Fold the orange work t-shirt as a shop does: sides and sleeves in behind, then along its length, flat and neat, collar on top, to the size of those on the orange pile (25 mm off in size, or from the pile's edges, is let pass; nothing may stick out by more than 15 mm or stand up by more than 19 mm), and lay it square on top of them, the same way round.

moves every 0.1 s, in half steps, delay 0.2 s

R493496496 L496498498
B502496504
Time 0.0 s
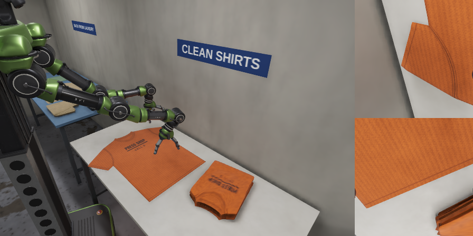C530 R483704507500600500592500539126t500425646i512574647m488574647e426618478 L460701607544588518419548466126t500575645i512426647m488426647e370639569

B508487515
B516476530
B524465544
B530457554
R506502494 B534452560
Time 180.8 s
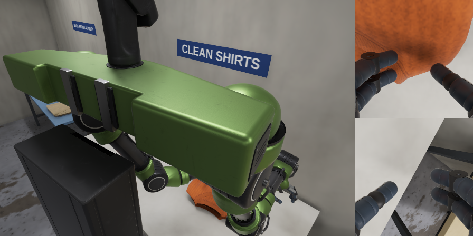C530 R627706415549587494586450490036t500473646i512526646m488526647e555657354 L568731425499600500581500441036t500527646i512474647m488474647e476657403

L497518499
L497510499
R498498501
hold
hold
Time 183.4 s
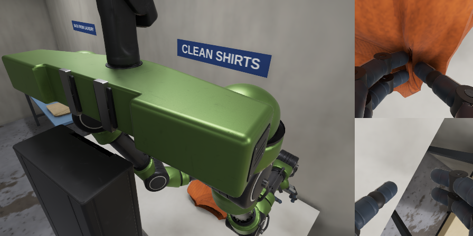C530 R627706415549587494586450490036t500473646i512526646m488526647e556657354 L569735425500600500581500441003t500508646i512487647m488489647e477656404

Lt500473483i500524489m500524488
Lm500523489
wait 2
L497502499501502502500
L498496501
L499486503503504505500
L501474506505506509500
L503460512509508511500
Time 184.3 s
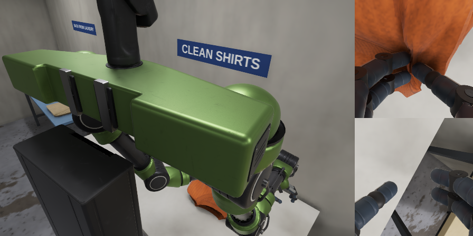C530 R627706415549587494586450490036t500473646i512526646m488526647e555657354 L568734425499600501581502441000t500506645i512488647m488490647e477656404

L503450517511510514500
L503444520513514518500
L505438523516518518500
L503438528517520520500
L501438532519522519500
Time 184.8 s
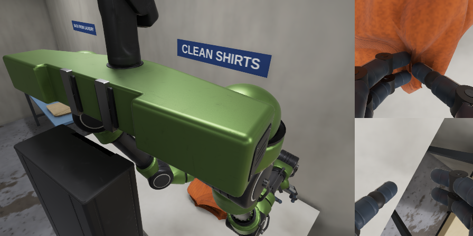C530 R627706415549587494586450490036t500473646i512526646m488526647e555657354 L569725429489599509575514435000t500506645i512488647m488490647e482653405

L497440534519524519500
L497442534518524517500
L496446535519526516500
L495448538519526516500
L493450539521526515500
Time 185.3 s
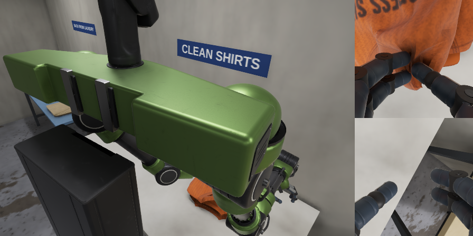C530 R627706415549587494586450490036t500473646i512526646m488526647e555657354 L570713436480595524560532427000t500506644i512488647m488491647e489649406

L493450539520526514500
L493452539520526514500
L493454539520526514500
L493454539521526511500
L493454539521526511500
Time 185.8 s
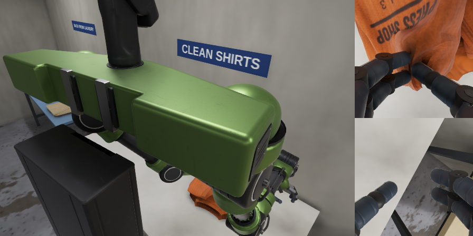C530 R627706415549587494586450490036t500473646i512526646m488526647e555657354 L569704445477588541543547423000t500506644i512488647m488491647e492647407

L492456540521528508500
L493456542521528508500
L491458543521528508500
L491458543521526508500
L489460544522526505500
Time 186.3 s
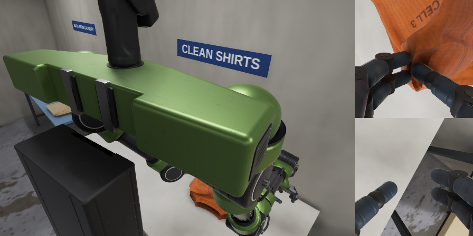C530 R627706415549587494586450490036t500473646i512526646m488526647e555657354 L568695454481580558524561424000t500506644i512488647m488491647e492646407

L489460544522528505500
L489460544521528504500
L489462544521528504500
L488464545520528502500
L489464544522528501500
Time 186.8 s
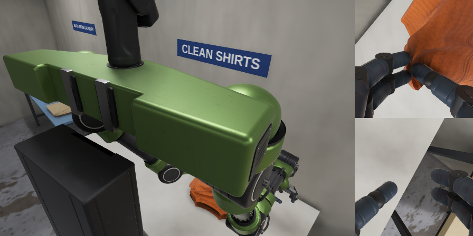C530 R627706415549587494586450490036t500473646i512526646m488526647e555657354 L567687463491570571508572431000t500505644i512488647m488491647e490648406

L490468541519526500500
L490472537516524500500
L491478531513520499500
L492482526512516500500
L494488518
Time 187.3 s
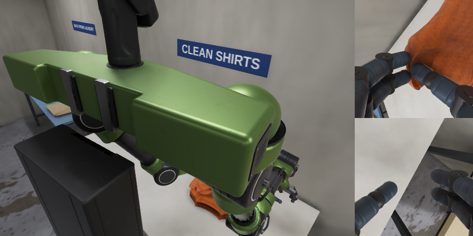C530 R627706415549587494586450490036t500473646i512526646m488526647e555657354 L566680472505560579496580440000t500505644i512488647m488491647e485651406

L496490512506508499500
L497494507504504500500
Lt500476485
hold
hold
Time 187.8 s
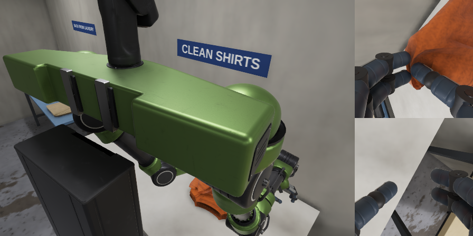C530 R627706415549587494586450490036t500473646i512526646m488526647e555657354 L566679474509557582493582443000t500505644i512488647m488491647e483652407

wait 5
R496498500501502502500
R489498502
R483500506502506503500
R473500509500508504500
R464502515501512506500
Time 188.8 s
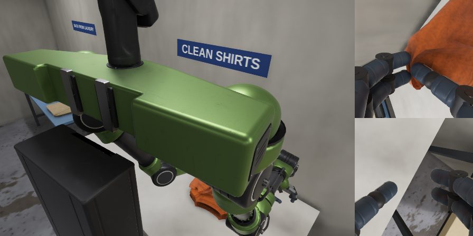C530 R626706416548587494586451488036t500473646i512526646m488526647e555657354 L566679474509557582493582444000t500505644i512488647m488491647e483652406

R458504519501514509500
R449508524502516511500
R443510525503518512500
R437512527504520514500
R436514525505520516500
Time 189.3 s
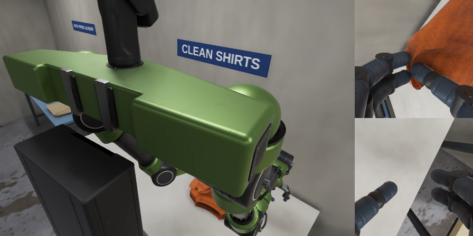C530 R618708420542590490588456479036t500473646i512526646m488526647e554657355 L566679474509557582493582444000t500505644i512488647m488491647e483652406

R437516527505520516500
R438518526505520516500
R438518526505520516500
R438518526508518516500
R437520524508518516500
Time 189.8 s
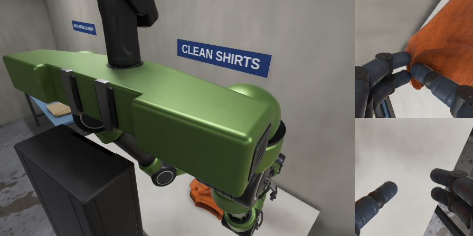C530 R605712425531594487588467466036t500473646i512526646m488526647e552657356 L566679474509557582493582444000t500505644i512488647m488491647e483652406

R437520524509516518500
R433522524509518518500
R431524525511518519500
R430528524511518519500
R430532524512518521500
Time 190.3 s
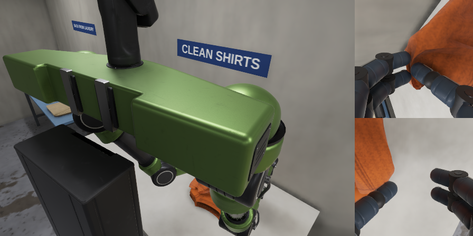C530 R592716431518598490586480453036t500473646i512526646m488526647e549658356 L566679474509557582493582444000t500505644i512488647m488491647e483652406

R436534522511516519500
R442536521513514518500
R454538516511510514500
R464542510509508511500
R476544507507504508500
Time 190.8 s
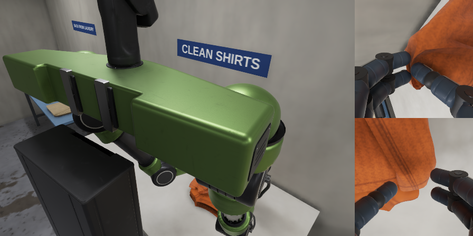C530 R580724435504600496582495443036t500473646i512526646m488526647e546660354 L566679474509557582493582444000t500505644i512488647m488491647e483652407

R486546504506502506500
R494542501
R496536500
R497526499501500502500
R497518499
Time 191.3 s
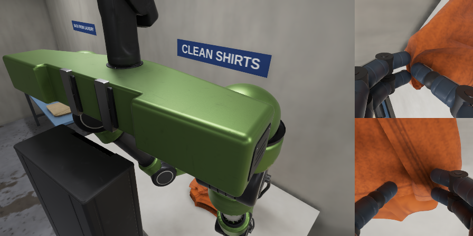C530 R577733437500600500581500441036t500473646i512526646m488526647e546660354 L566679474509557582493582444000t500505644i512488647m488491647e483652407

hold
R497506499
hold
Ri500500501
hold
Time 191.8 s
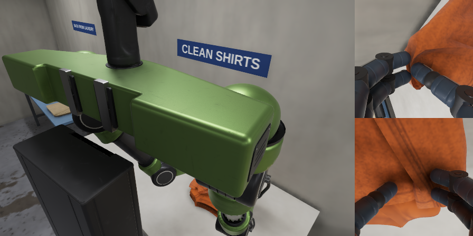C530 R577735437500600500581500441036t500473646i512526646m488526646e547659355 L565679474509557582493582444000t500505644i512488647m488491647e484652407

hold
R497504499499500498500t500505500i500495500m500496500 L497498499
R497506499497500495500
Rt500505500i500495500m500496500
Rt500505500i500495500m500496500
Rt500506500i500495500
Ri500495500m500496500
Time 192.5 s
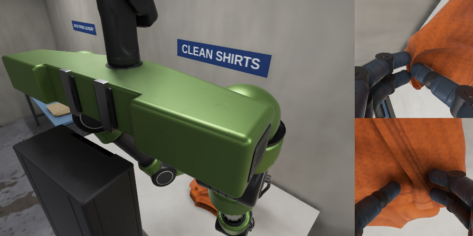C530 R577735437502600498581497441030t500477646i512524647m488524646e546659355 L565679474509557582493582444000t500505644i512488647m488491647e484652407

Rt500506500i500495500m500496500
Rt500506500i500494500m500496501
Rt500506499m500495500
Rt500506500i500494500m500501500
R496506498t500506500i500493500m500501500
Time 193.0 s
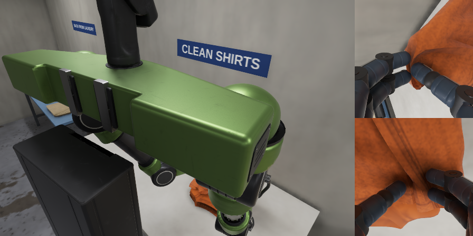C530 R577735437502600498581497441020t500484646i512521647m488522647e546659355 L565679474509557582493582444000t500505644i512488647m488491647e483652407

Rt500505500i500498499
Rt500506499
Rt500507499
Ri500499500
Rt500505500i500499500
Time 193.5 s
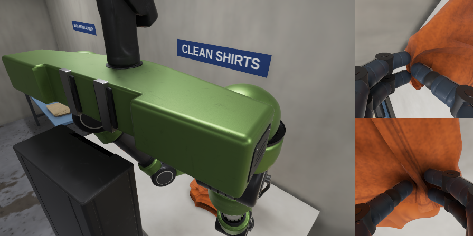C530 R577735437502600498581497441012t500492646i512520647m488523647e546659355 L565679474509557582493582444000t500505644i512488647m488491647e483652407

Rt500504498i500496499m500496499
Rt500514492i500487496m500487496
Rt500522486i500479492m500480493
Rt500521486i500479492m500480493
hold
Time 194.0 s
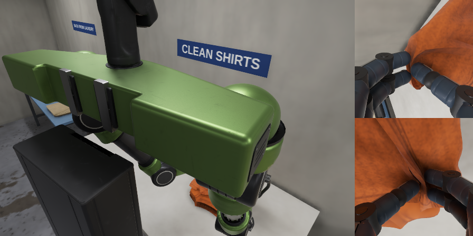C530 R577735437502600498581497441000t500501642i512517646m488518645e546659355 L565679474509557582493582444000t500505644i512488647m488491647e483652407

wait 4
R498498497499498498500 L495498503500502500500
R499494498 L491496505500506500500
R501484497497494495500 L486492511502514499500
R504472500496492493500 L479490515503520498500
R509460499494488490500 L473486521506524499500
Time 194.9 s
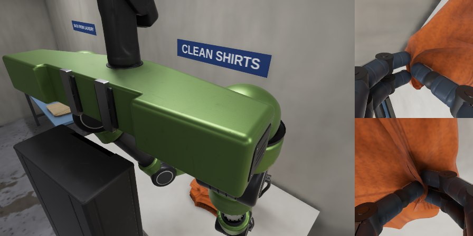C530 R577735437503600498581496442000t500502642i512515645m488516645e546659355 L565679475511557582492582444000t500505644i512488647m488491647e482653407

R512452500492484486500 L470484523506526499500
R514448501491482485500 L469484526506526499500
R517448501490480483500 L471484525506522499500
R520448502489480481500 L472486524506520499500
R522450501488480479500 L474486523505518497500
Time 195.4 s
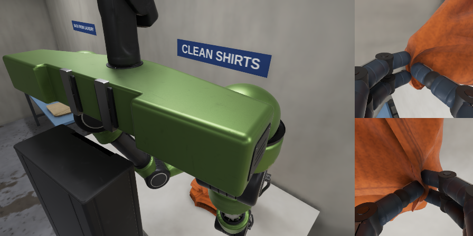C530 R579726437511599494586487450000t500502642i512515645m488516645e546659357 L560676479525554580484584448000t500505644i512488647m488491647e475657407

R524450502488478477500 L473486521503516498500
R524452502490478476500 L474484518503514498500
R525452503489476474500 L474486516504512500500
R527454502491476473500 L478486513504510500500
R525460503492478475500 L481488511
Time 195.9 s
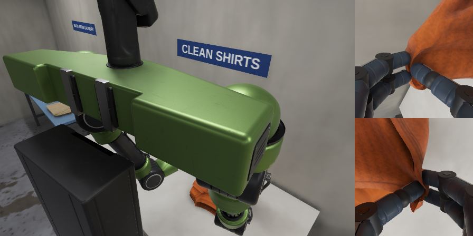C530 R585717437528596489589470465000t500502642i512514645m488516645e546657360 L556673484535551578479586453000t500505644i512488647m488491647e469659407

R522466501494480478500 L485490509502504499500
R517476501494484483500 L489494505
R512482500497488488500 L492496502
R506490499
hold
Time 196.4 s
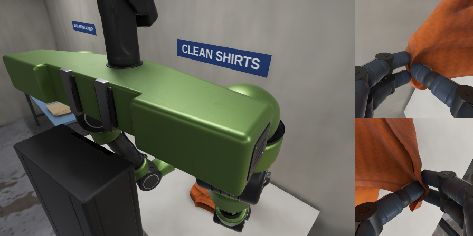C530 R590710438543589490587455480000t500502642i512514645m488516645e545657362 L553672486538550578477587455000t500505644i512488647m488491647e467659407

hold
hold
hold
hold
hold
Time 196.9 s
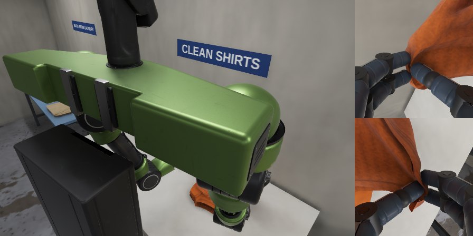C530 R591709438545589490587454482000t500502642i512514645m488516645e545657362 L552672487538550578477587455000t500505644i512488647m488491647e467659407

hold
R501500497
hold
hold
R499498498
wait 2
R499496498
R499494498501498497500 L497496499
R502490499500496496500 L496496500502502499500
R504486500499496494500 L495494503
R507480500498494492500 L493492504
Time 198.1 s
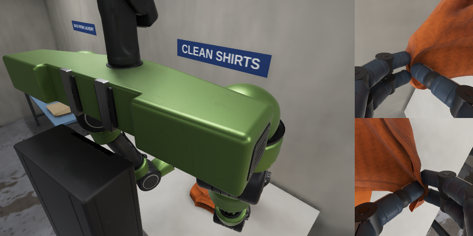C530 R591709438546588491587453482000t500502642i512514645m488516645e545657361 L552671487538550578477587455000t500505644i512488647m488491647e467659407

R510474501499492491500 L493490504502502499500
R513468502498488489500 L491488505
R517464501499486487500 L491488508502504499500
R520458502498484485500 L487484510503504498500
R522452501499482482500 L487482513503504498500
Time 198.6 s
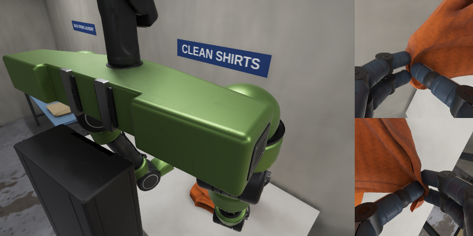C530 R593704439551585492585448488000t500502642i512514645m488516645e545657362 L551670488540549578477587457000t500505644i512488647m488491647e466660407

R523448503497480480500 L483480515503504498500
R524444502499480479500 L483478515503504498500
R524444502499480479500 L482476516505504497500
R526444501499480479500 L482474516505504497500
R526444501502480480500 L481474519505504497500
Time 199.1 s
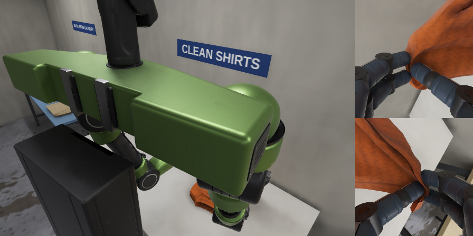C530 R599694440562578499578438499000t500502642i512514645m488516645e544657362 L549667491543547577477588459000t500505644i512488647m488491647e465660408

R526442501502480480500 L481472519505504497500
R527442502502480480500 L481472519505504497500
R527440502502480480500 L479470520505504497500
R526440501502478480500 L479470520505504497500
R526440501503478482500 L479468520505504497500
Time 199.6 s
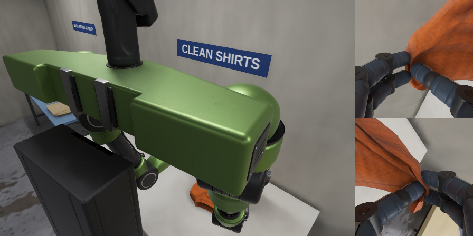C530 R604683440572569509568428509000t500502642i512514645m488516645e544657361 L545661495546543577478590463000t500505644i512488647m488491647e464660409

R526442501505478481500 L477468521505502497500
R528442500506480482500 L477468521505502497500
R527440498506480482500 L477466521507502496500
R527440498506480482500 L479466522
R525440499506478482500 L479466522507502496500
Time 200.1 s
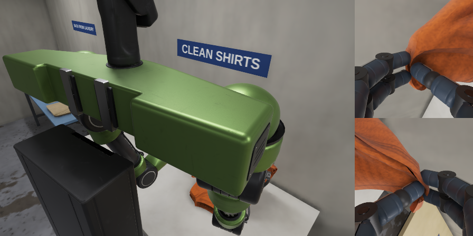C530 R610671441577559523557419516000t500502642i512514645m488516645e544658359 L541655500549540578479592466000t500505644i512488647m488490647e463660411

R528440500506478482500 L477464523507502496500
R528438500507480484500m500484494 L474462523507502496500
R527438498507480484500 L475460524507502496500
R527438498508480483500 L473460526507502496500
R527438498508478483500 L473458526507504496500
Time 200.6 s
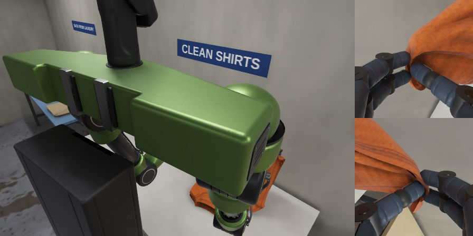C530 R616659442579549537545413521000t500502642i512514645m488516645e545658358 L537648505551535579481594470000t500505644i512488647m488490647e462659414

R527436498510478485500 L472456527507502496500
R528436497508478486500 L472454527507502496500
R528434497509478488500 L471452529509502495500
R528436497511480487500 L471452529509502495500
R528436497511480487500 L468452531509502495500
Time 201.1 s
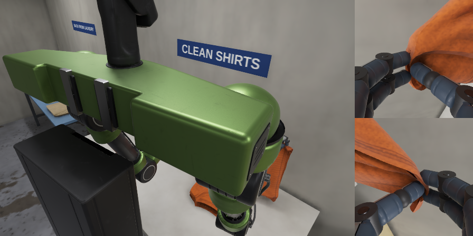C530 R622646442577539551532408521000t500502642i512514645m488516645e548658357 L532640511553530579483595475000t500505644i512488647m488490647e462658418

R528434497511480487500 L468450531509502495500
R528434497511478487500 L468446531509502495500
R528432497512478488500 L468446531509502495500
R528434497510478489500 L468446531509502495500
R526436496511480491500 L468446531509502495500
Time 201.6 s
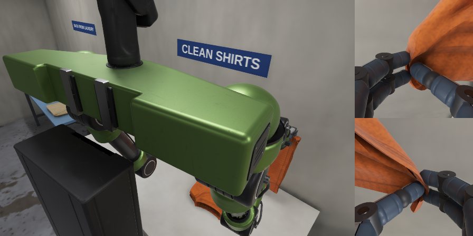C530 R628633442571528564521404519000t500502642i512514645m488515645e553657357 L526630517555524580486597481000t500505644i512488647m488490647e461656423

R526440496509482492500 L468450529509500495500
R523446495509482492500 L472454527508500493500
R518452496508484493500 L474458523
R516458495508486493500 L477464521504500495500
R512466497506490494500 L482470516505500497500
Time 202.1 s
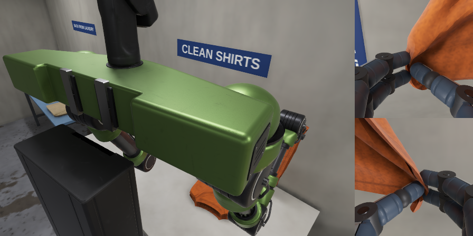C530 R633621442563519575513402515000t500502642i512514645m488515645e560654358 L520620524557517580490599486000t500505644i512488647m488490647e460654429

R510472497505492497500 L484476512
R508480498503494498500 L488482507503500498500
R505486497 L493488504
R502492496502498499500 L496492500
hold
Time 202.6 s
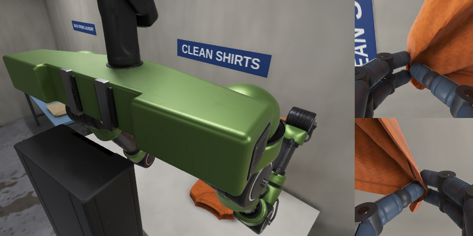C530 R636615442558515580509401512000t500502642i512514645m488515645e563653359 L517615527557514581492599488000t500505644i512488647m488490647e460652432

hold
hold
hold
hold
hold
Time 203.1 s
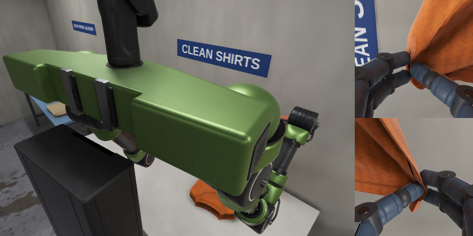C530 R636614442558514580509401511000t500502642i512514645m488515645e563652358 L517614527557514581492599489000t500505644i512488647m488490647e460652432

hold
hold
hold
hold
hold
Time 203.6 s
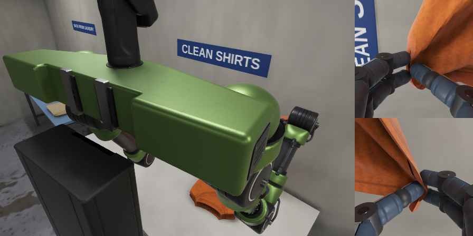C530 R636615442558514580509401511000t500502642i512514645m488515645e563652358 L517614527557514581492599489000t500505644i512488647m488490647e460652432

hold
hold
hold
hold
hold
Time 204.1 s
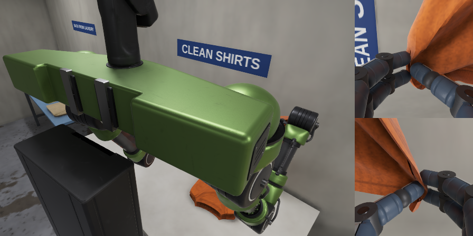C530 R636615442558514580509401511000t500502642i512514645m488515645e563652358 L517614527557514581492599489000t500505644i512488647m488490647e460652432

hold
hold
hold
hold
hold
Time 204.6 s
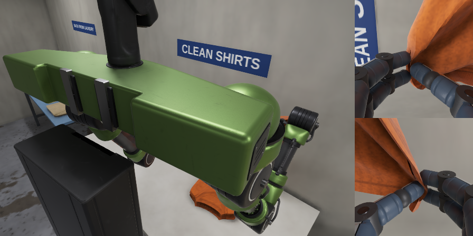C530 R636614442558514580509401511000t500502642i512514645m488515645e563652358 L517614527557514581492599489000t500505644i512488647m488490647e460652432

hold
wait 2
R501494497 L496496498
R501492495 L495494499
R505486492 L491492501
R508482490 L489492505
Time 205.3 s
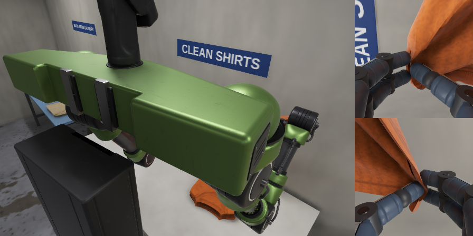C530 R636614442558514580509401511000t500502642i512514645m488515645e563652359 L517614527557514581492599489000t500505644i512488647m488490647e460652432

R510478489 L487490506
R512478488 L485490507
R512478488 L485490507
R512478488 L485490507
R510482489 L489492505
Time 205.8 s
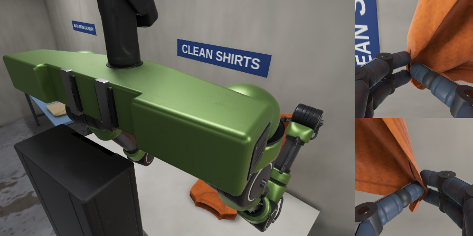C530 R638611441558514580509401511000t500502642i512514645m488515645e566651359 L515613529557514581492599489000t500505644i512488647m488490647e459651434

R506486491 L490494503
R503492493
hold
hold
hold
